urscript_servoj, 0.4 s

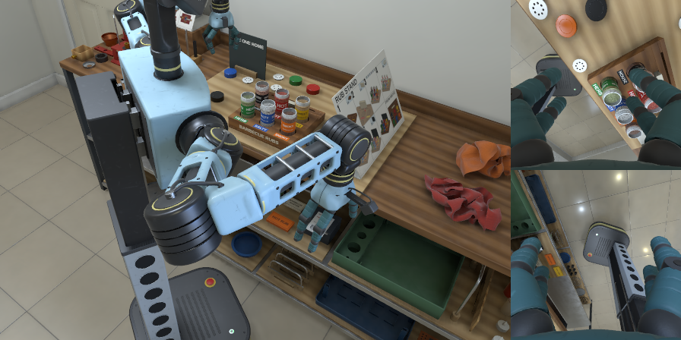R joints 63 129 -46 134 -62 94 -6, 242 -420 314, 0 0 -100, -95 -31 0, 112, tips 19 -66 131, 19 66 131, -19 66 131, -19 -66 131. L joints 93 96 -76 110 -84 106 14, 361 464 286, 1 0 -100, 100 -2 1, 69, tips 19 42 128, 19 -43 129, -19 -43 128, -19 45 130. Torso joints 784. Base. Camera -139 -856 966, 33 66 -67, 91 -42 2
servoj([1.0990, 2.2505, -0.7975, 2.3391, -1.0881, 1.6362, -0.0994]) # right
rq_move(0) # right
set_thumb([0.019, -0.066, 0.131]) # right
set_index([0.019, 0.066, 0.131]) # right
set_middle([-0.019, 0.066, 0.131]) # right
set_ring([-0.019, -0.066, 0.131]) # right
servoj([1.6245, 1.6715, -1.3233, 1.9167, -1.4728, 1.8455, 0.2420]) # left
rq_move(97) # left
set_thumb([0.019, 0.042, 0.128]) # left
set_index([0.019, -0.043, 0.129]) # left
set_middle([-0.019, -0.043, 0.128]) # left
set_ring([-0.019, 0.045, 0.130]) # left
set_torso([0.784])
set_base([0.000, 0.000, 0.0000])

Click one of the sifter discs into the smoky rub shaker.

servoj([1.0994, 2.2531, -0.8062, 2.3435, -1.0929, 1.6282, -0.1006]) # right
servoj([1.7154, 1.9582, -1.2845, 1.9768, -1.4465, 1.9746, 0.1749]) # left
rq_move(147) # left
set_thumb([0.019, 0.031, 0.115]) # left
set_index([0.019, -0.033, 0.117]) # left
set_middle([-0.019, -0.033, 0.117]) # left
set_ring([-0.019, 0.035, 0.118]) # left
set_torso([0.787])
set_base([0.000, 0.000, 0.0001])
